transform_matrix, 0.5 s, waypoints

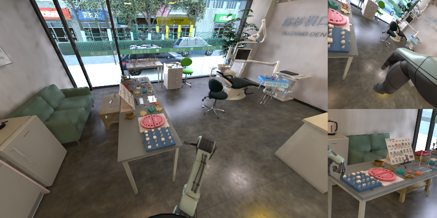R 590 -193 206, -1 0 -100, 93 -37 -1, 36, tips 20 17 149, 20 91 150, 8 53 89, -13 48 80. Base. Head 5 36. Camera 117 8 890, 81 7 -59, 8 -100 0
matrix: 0.369 0.929 -0.006 0.590 0.929 -0.369 0.002 -0.193 -0.001 -0.006 -1.000 0.206; gripper: 0.036; thumb: 0.020 0.017 0.149; index: 0.020 0.091 0.150; middle: 0.008 0.053 0.089; ring: -0.013 0.048 0.080
base: 0.000 0.000 0.000
head: 0.085 0.626

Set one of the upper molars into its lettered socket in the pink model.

matrix: 0.591 0.807 0.001 0.630 0.807 -0.591 -0.001 -0.079 0.000 0.001 -1.000 0.168; gripper: 0.027; thumb: 0.019 0.024 0.148; index: 0.020 0.085 0.150; middle: 0.008 0.052 0.089; ring: -0.013 0.048 0.079
